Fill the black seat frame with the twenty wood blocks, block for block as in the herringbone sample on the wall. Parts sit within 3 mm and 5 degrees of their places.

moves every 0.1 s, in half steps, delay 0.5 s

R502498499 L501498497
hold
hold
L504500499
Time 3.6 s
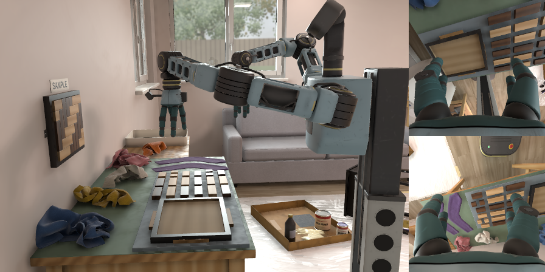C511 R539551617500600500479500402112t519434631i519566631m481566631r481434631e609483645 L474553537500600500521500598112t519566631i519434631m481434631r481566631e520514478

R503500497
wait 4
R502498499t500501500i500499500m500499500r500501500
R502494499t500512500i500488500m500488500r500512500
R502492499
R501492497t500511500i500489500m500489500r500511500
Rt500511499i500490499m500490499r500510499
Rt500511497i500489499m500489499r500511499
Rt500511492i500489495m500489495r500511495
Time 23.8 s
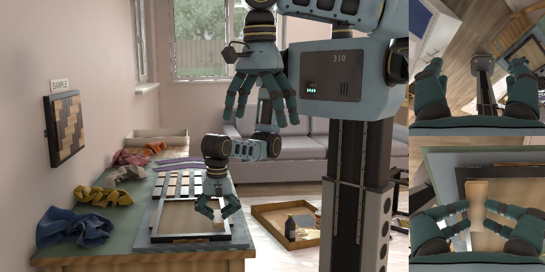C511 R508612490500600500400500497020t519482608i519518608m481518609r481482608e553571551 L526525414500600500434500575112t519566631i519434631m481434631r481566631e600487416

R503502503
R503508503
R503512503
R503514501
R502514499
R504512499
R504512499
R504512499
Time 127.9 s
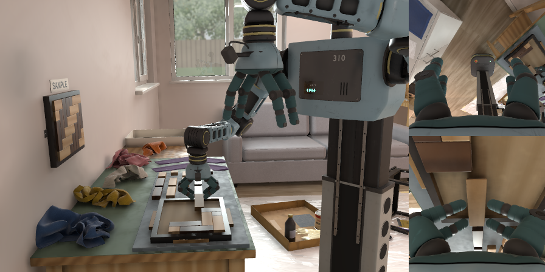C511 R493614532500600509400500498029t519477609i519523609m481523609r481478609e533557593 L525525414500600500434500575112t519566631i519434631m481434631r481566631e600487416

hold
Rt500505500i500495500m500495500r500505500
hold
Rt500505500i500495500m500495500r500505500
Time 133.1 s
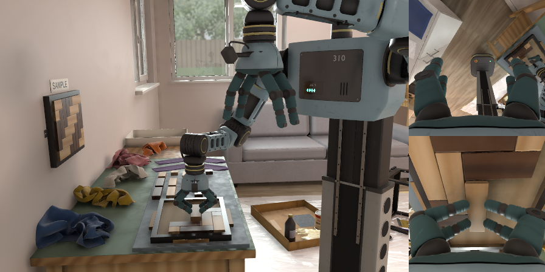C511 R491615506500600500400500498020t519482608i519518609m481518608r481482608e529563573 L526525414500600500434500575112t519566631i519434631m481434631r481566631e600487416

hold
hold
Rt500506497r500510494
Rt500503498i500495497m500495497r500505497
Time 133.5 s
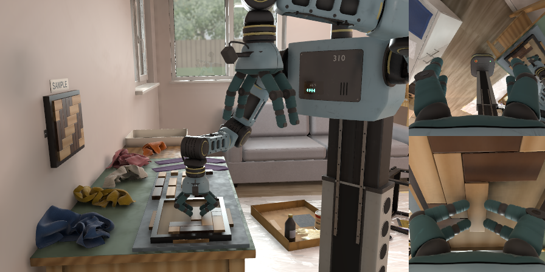C511 R492616505500600500400500498020t519482608i519518609m481518608r481482608e529563572 L526525414500600500434500575112t519566631i519434631m481434631r481566631e600487416

Rt500499500i500501500m500501500r500499500
Rt500497500i500503500m500503500r500497500
Rt500496500i500504500m500504500r500496500
Rm500503500
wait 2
R502498499r500499500
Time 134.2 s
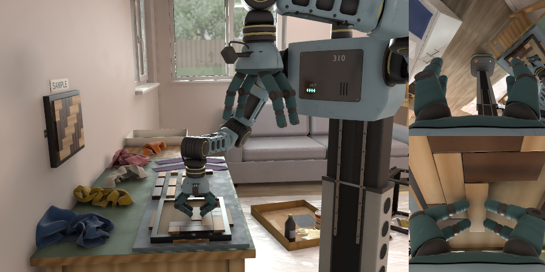C511 R492616505500600500400500498021t519481608i519519608m481519608r481482608e529563572 L526525414500600500434500575112t519566631i519434631m481434631r481566631e600487416

R501488502t500499501m500501501
R498476507
R491468529
R481466558
R468474597
R454484630
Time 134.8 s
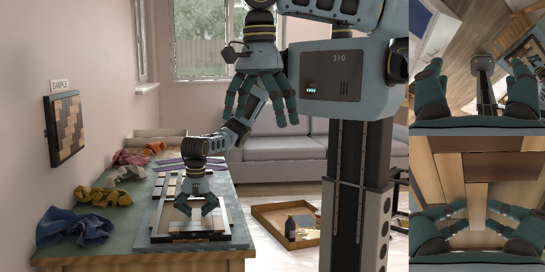C511 R492616505500600500400500498028t519478608i519522609m481522608r481478609e529563572 L526525414500600500434500575112t519566631i519434631m481434631r481566631e600487416

R446492654
R444496666
R443498670502498499500
R444498672
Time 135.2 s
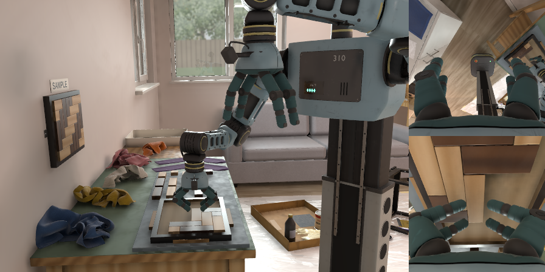C511 R490612510499600500400499498029t519477609i519522609m481523609r481478609e529561579 L526525414500600500434500575112t519566631i519434631m481434631r481566631e600487416

R443498670
R443496670
R443498670
R443498670
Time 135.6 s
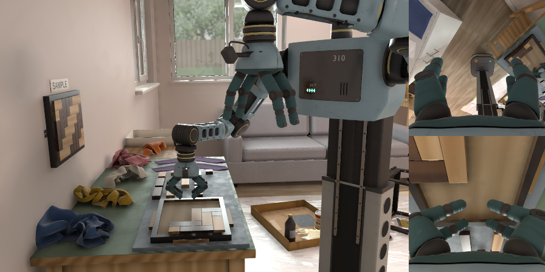C511 R482611531500600499400500498029t519477609i519522609m481523609r481478609e530556592 L525525414500600500434500575112t519566631i519434631m481434631r481566631e600487416

R443498670
R444498672
R444500672502500499500
R444504672
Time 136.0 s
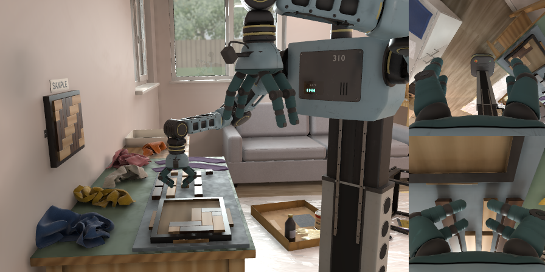C511 R473611558500600499400500497029t519477609i519522609m481523609r481478609e534547605 L525525414500600500434500575112t519566631i519434631m481434631r481566631e600487416

R449510657
R456516636503500501500
R470516603
R482512566
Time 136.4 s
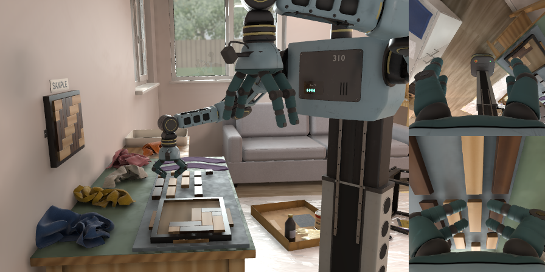C511 R462610589500600499400500497029t519477609i519522609m481523609r481478609e534541611 L525525414500600500434500575112t519566631i519434631m481434631r481566631e600487416

R492508537
hold
hold
hold
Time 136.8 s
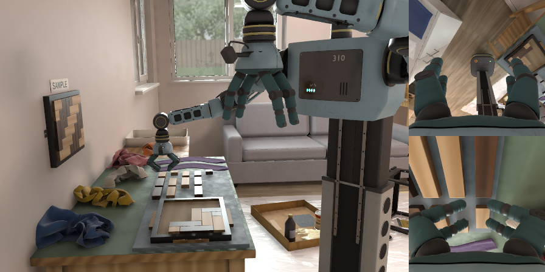C511 R454612611501600499400501497029t519477609i519522609m481523609r481478609e528538610 L525525414500600500434500575112t519566631i519434631m481434631r481566631e600487416

hold
hold
hold
R504508499
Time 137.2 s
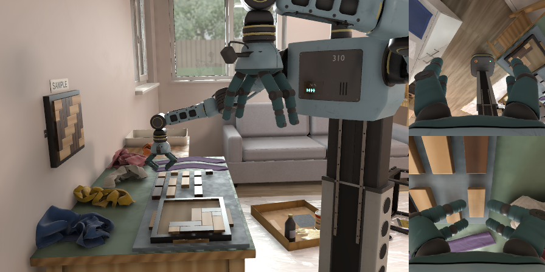C511 R451614620501600499400501497029t519477609i519522609m481523609r481478609e524537607 L525525414500600500434500575112t519566631i519434631m481434631r481566631e601487416

R505518496
R505528496501500502500
R503530497
R504524499
R502516499
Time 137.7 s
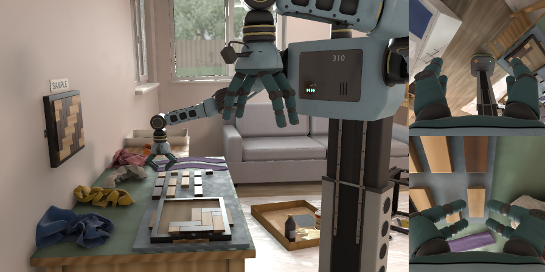C511 R451614620501600500400501497029t519477609i519522609m481523609r481478609e524537607 L525525414500600500434500575112t519566631i519434631m481434631r481566631e600487416

hold
hold
hold
R504498500
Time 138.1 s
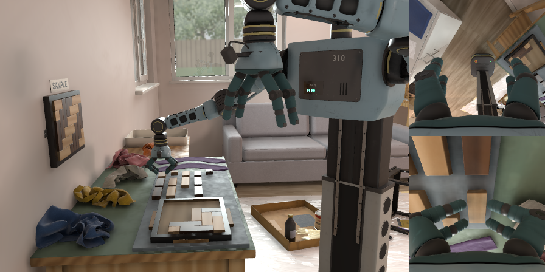C511 R451619620500600500400500497029t519477609i519522609m481523609r481478609e523539605 L525525414500600500434500575112t519566631i519434631m481434631r481566631e600487416

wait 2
Rt500505500i500495501m500495500r500505501
hold
Rt500505499m500495499r500505500
Rt500501498i500498498m500497498r500502498
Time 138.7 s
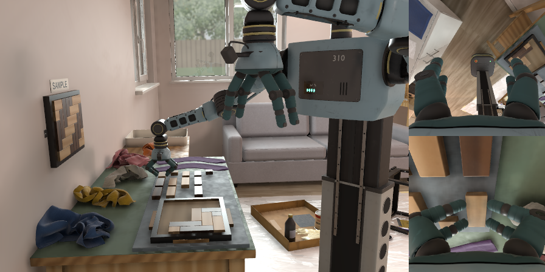C511 R451620620500600500400500497029t519477609i519522609m481523609r481478609e522539604 L525525414500600500434500575112t519566631i519434631m481434631r481566631e600487416

Rt500502498i500496496m500496497r500503497
Rt500501499m500497498
Ri500497498
hold
R504498499t500502500i500497500r500503499
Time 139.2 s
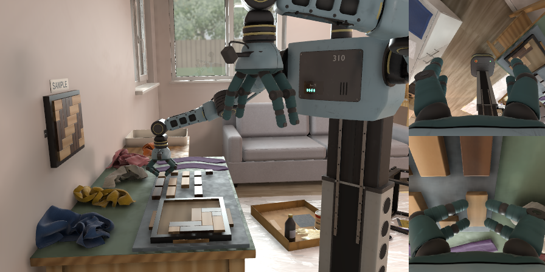C511 R451620620500600500400500497023t519481610i519520610m481520610r481480610e522539604 L526525414500600500434500575112t519566631i519434631m481434631r481566631e600487416

hold
R504496500i500497499m500497499
R503496501t500502499i500496498m500496499r500504498
R503494501t500503499m500495498r500505498
R502492499t500503498i500495497r500505497
R504486499i500494497m500494497r500506497
R504480499t500504497i500493496r500507496
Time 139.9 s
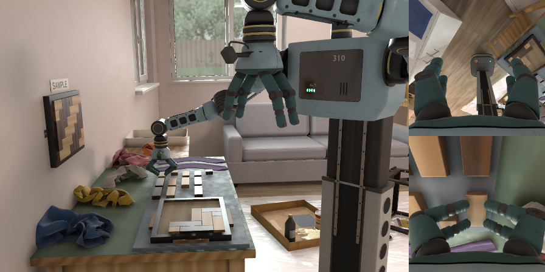C511 R451620620500600500400500497020t519482609i519518608m481518608r481482608e522539605 L525525414500600500434500575112t519566631i519434631m481434631r481566631e600487416

R504470499m500493496
R504460494t500505497i500492495m500492495r500508495
R506454481
R509454460t500506497i500491494m500491495r500509494
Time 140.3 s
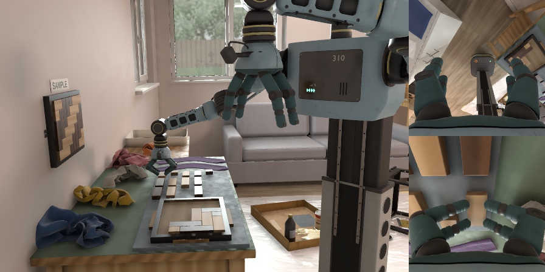C511 R451619620500600500400500497020t519482609i519518608m481518609r481482608e523539605 L525525414500600500434500575112t519566631i519434631m481434631r481566631e600487416

R511462432e519494516
R515474407t500506496i500489493m500490493r500511493e517500511
R518486387
R519494378
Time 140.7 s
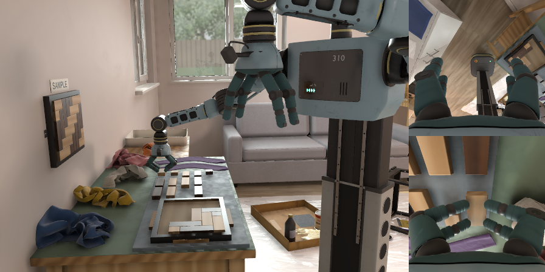C511 R451614619500600501400500497020t519482608i519518608m481518609r481482608e525537608 L525525414500600500434500575112t519566631i519434631m481434631r481566631e600487416

R519496373
R519498373
R519498372
R517498372
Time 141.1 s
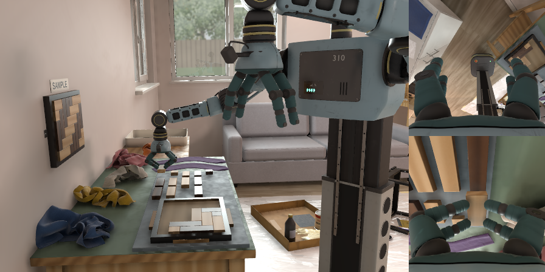C511 R453609609499600501400500497020t519482608i519518608m481518609r481482608e528537610 L525525414500600500434500575112t519566631i519434631m481434631r481566631e600487416

R519498372
R517498372
R519498373
R518496374
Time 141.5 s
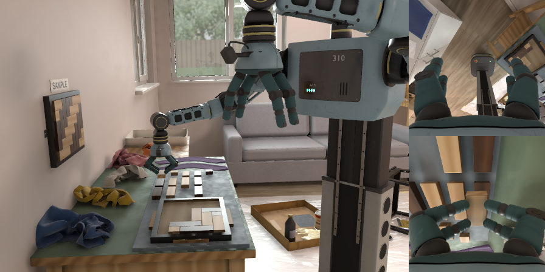C511 R456609586500600501400500497020t519482608i519518608m481518609r481482608e528540608 L525525414500600500434500575112t519566631i519434631m481434631r481566631e600487416

R518496374
R517496372
R518498374
R519498373
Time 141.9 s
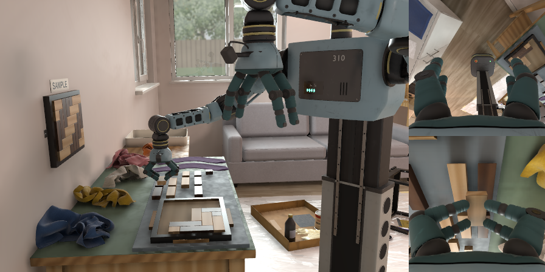C511 R458609569500600501400500497020t519482608i519518608m481518609r481482608e526542604 L525525414500600500434500575112t519566631i519434631m481434631r481566631e600487416

R519498373
R518496374
R518496374
R518496374
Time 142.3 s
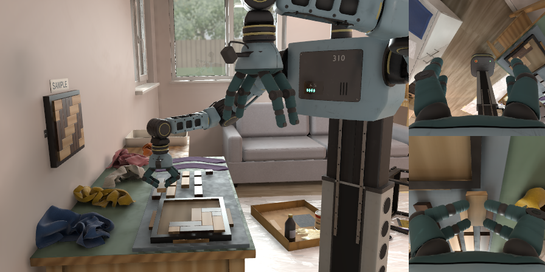C511 R460609546500600501400500497020t519482608i519518608m481518609r481482608e521548593 L525525414500600500434500575112t519566631i519434631m481434631r481566631e600487416

R519496373
R518496374498500501500
R518496374
R518496374
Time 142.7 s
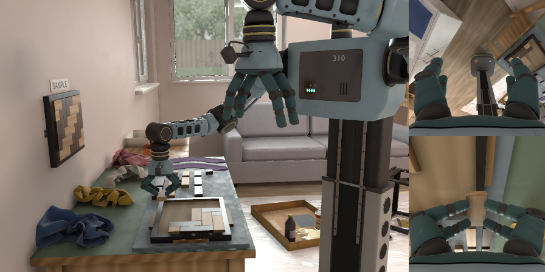C511 R463609526500600501400500497020t519482608i519518608m481518609r481482608e517553580 L525525414500600500434500575112t519566631i519434631m481434631r481566631e600487416

R518502382
R516508398
R513512425
R510510452
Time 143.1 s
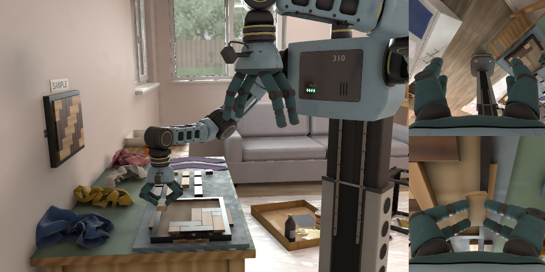C511 R465609508501600501400501497020t519482608i519518608m481518609r481482608e515554568 L525525414500600500434500575112t519566631i519434631m481434631r481566631e601487416

R507506474
hold
R503500497
hold
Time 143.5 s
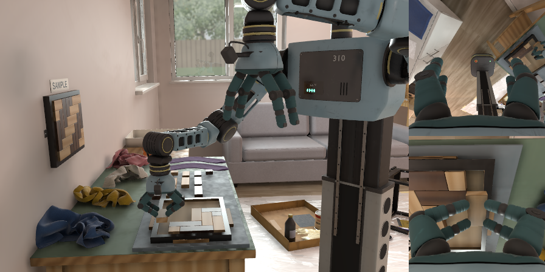C511 R468610488501600501400501497020t519482608i519518608m481518609r481482608e514553549 L526525414500600500434500575112t519566631i519434631m481434631r481566631e601487416

R500498500498500501500
hold
hold
hold
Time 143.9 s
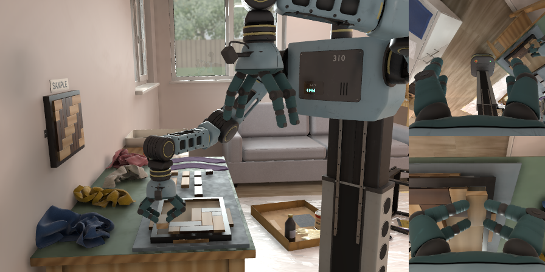C511 R468611485500600501400500497020t519482608i519518608m481518609r481482608e515553546 L526525414500600500434500575112t519566631i519434631m481434631r481566631e601487416

hold
hold
R503498503
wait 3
R503500501
R501504502t500506497i500489492
R501506502502502499500
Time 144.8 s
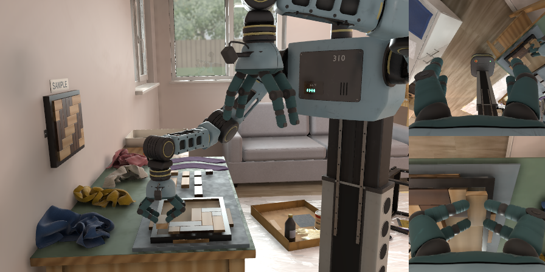C511 R468611485500600500400500497020t519482608i519518608m481518609r481482608e515553546 L526525414500600500434500575112t519566631i519434631m481434631r481566631e601487416

R499510503
R501512502
R505512502
R509512501
R508512499
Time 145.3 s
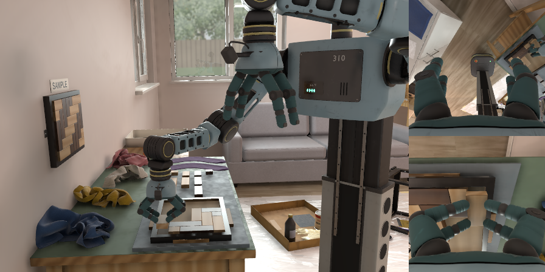C511 R468612485500600500400500497020t519482608i519518608m481518609r481482608e515553546 L526525414500600500434500575112t519566631i519434631m481434631r481566631e601487416

R506512498
R504510499
R502508499
hold
